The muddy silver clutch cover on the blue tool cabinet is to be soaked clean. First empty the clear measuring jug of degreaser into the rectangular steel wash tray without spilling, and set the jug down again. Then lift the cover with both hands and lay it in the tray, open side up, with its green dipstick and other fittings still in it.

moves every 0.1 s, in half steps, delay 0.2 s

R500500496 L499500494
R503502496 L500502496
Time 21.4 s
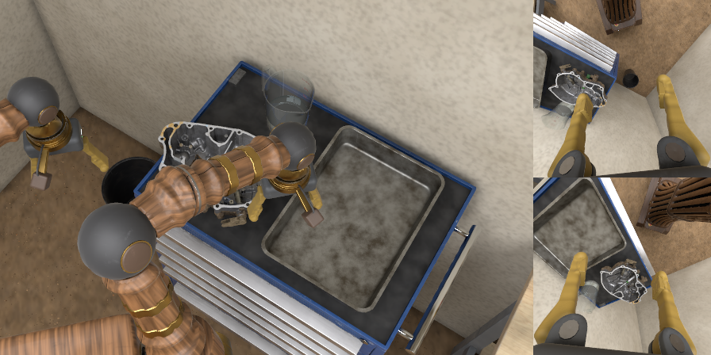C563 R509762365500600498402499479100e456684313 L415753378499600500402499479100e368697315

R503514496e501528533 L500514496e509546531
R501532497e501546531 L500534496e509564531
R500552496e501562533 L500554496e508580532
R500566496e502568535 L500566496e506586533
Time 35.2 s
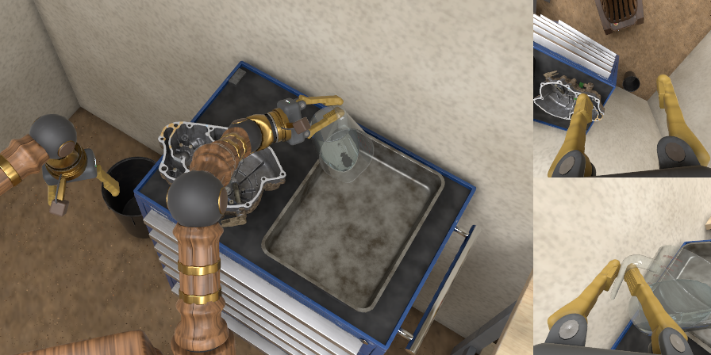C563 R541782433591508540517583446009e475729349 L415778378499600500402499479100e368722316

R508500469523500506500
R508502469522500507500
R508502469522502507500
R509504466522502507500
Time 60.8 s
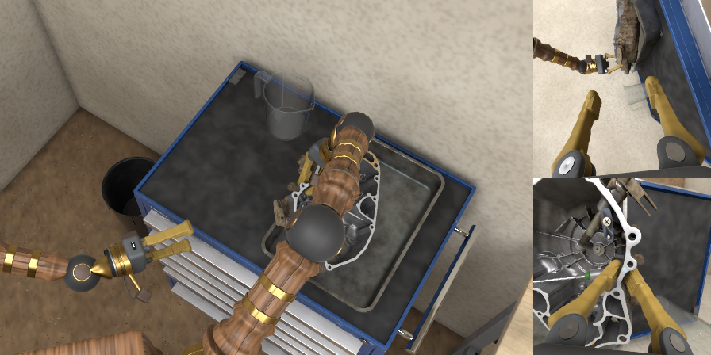C563 R526818401463592487434483573006e523738338 L463806369590514541487599494072e343775342

R544506468492502484500
R534510474488502481500
R519516484484502479500
R508522489483504475500
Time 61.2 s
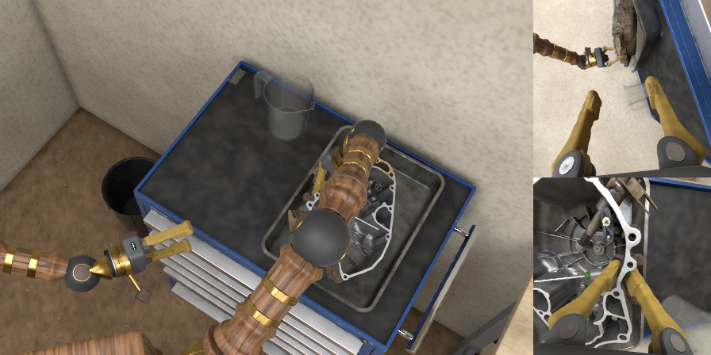C563 R533820397468594485433489574006e524738337 L463806369590514541487599494072e343775342

R502526495481504476500
R498526496482504478500
R496526497484502479500
R495524498485502481500
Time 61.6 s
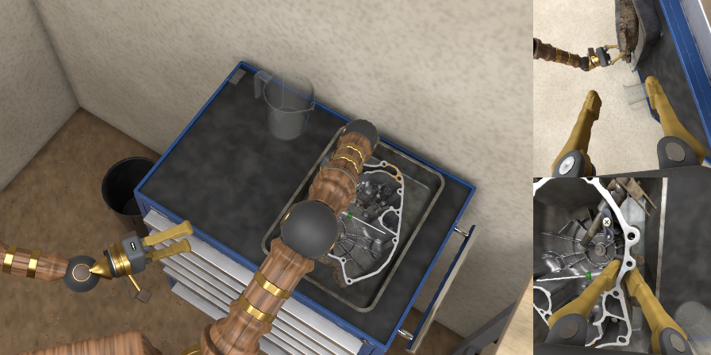C563 R535824396480595478434504575006e519738341 L463806369590514541487599494072e343775342

R495524498485502481500
R495524498486502482500
R496518497490502485500
R498512496492500489500
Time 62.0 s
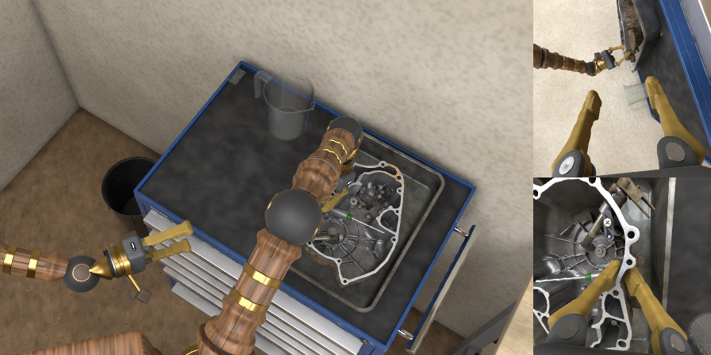C563 R534829397491595469437519575006e511742349 L463806369590514541487599494072e343775342

hold
R503504492498500496524
hold
hold
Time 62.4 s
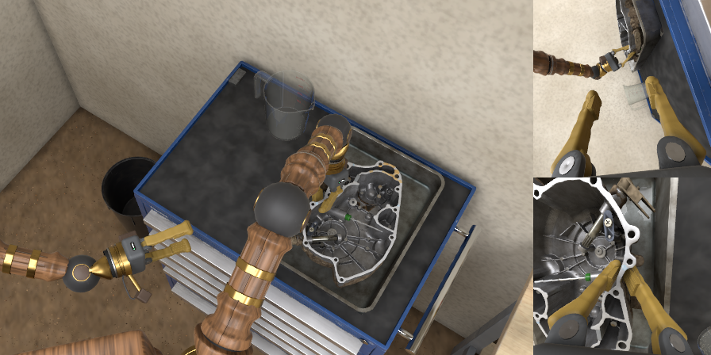C563 R534832397496594465438525574006e509743351 L463806369590514541487599494072e343775342

hold
hold
hold
hold
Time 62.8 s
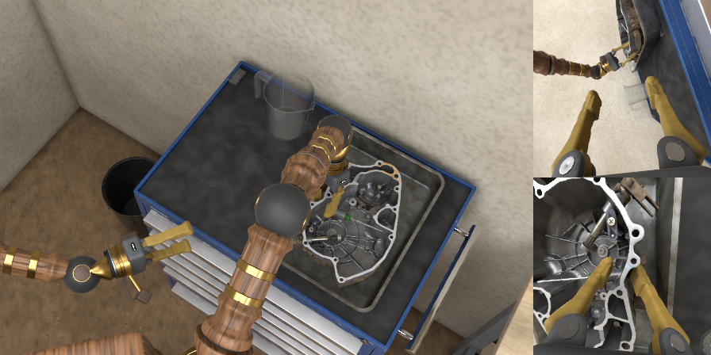C563 R535832397497594465439526575029e509743351 L463806369590514541487599494072e343775342

hold
hold
R499488494
R498476492
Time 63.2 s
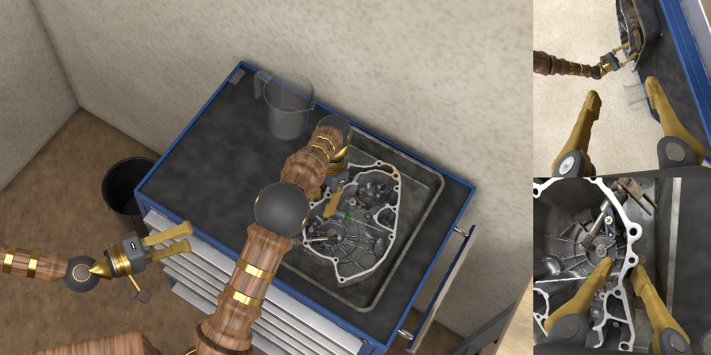C563 R534832397497594465439526575030e509744351 L463806369590514541487599494072e343775342

R498456492
R498436492500500500540
R496418488
R491404482
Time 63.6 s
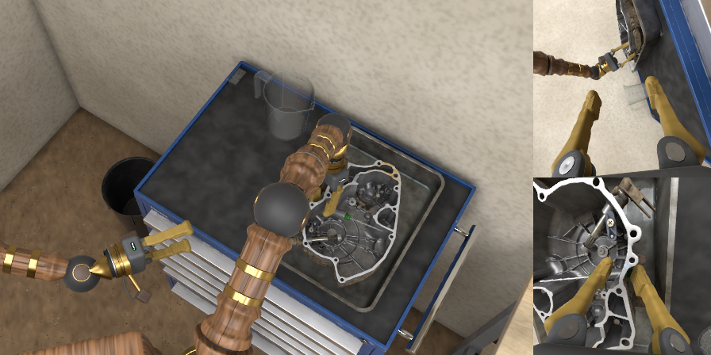C563 R534828397497594465439526575030e508741350 L463806369590514541487599494072e343775342

R483394471
R477388460500500500500e481462476
R475388457
R477394456
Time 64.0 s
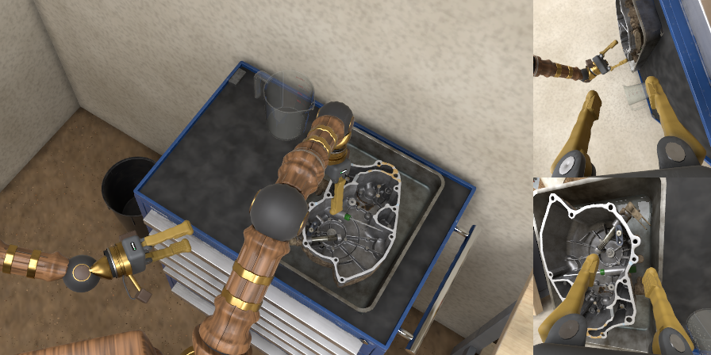C563 R532814395497594465439526575070e506732343 L463806369590514541487599494072e343775342

R481414463
R485436472
hold
R497482490
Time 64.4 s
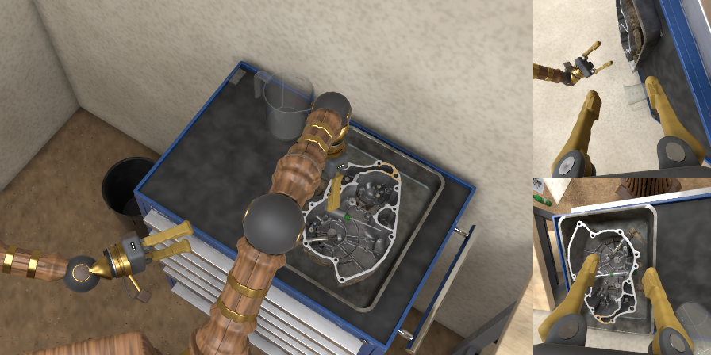C563 R529799389497594466439525575070e504724336 L463806369590514541487599494072e343775342

hold
hold
hold
hold
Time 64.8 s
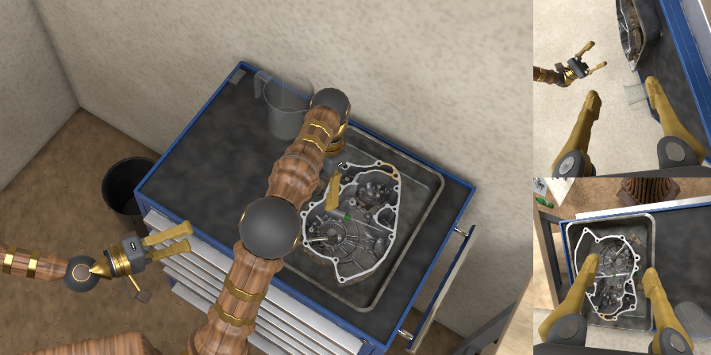C563 R528795388497594465439526575070e503722334 L463806369590514541487599494072e343775342

hold
hold
hold
hold
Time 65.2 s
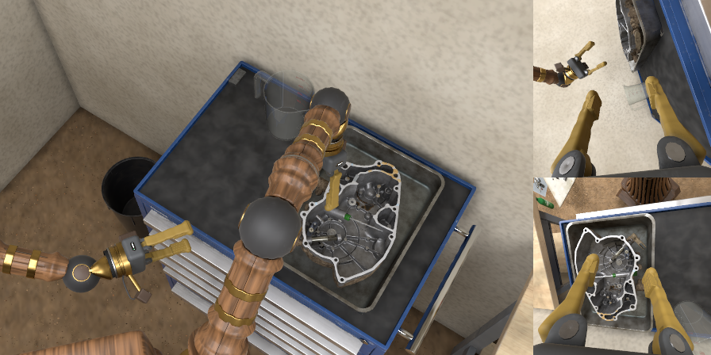C563 R528795388497594465439526575070e503722334 L463806369590514541487599494072e343775342

hold
hold
hold
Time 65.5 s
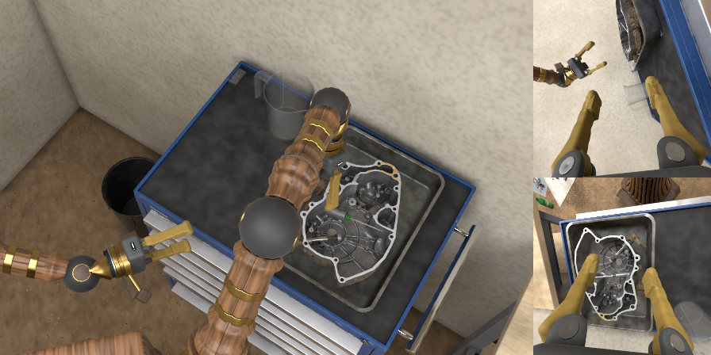C563 R528795388497594465439526575070e503722334 L463806369590514541487599494072e343775342

hold
hold
hold
hold
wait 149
done
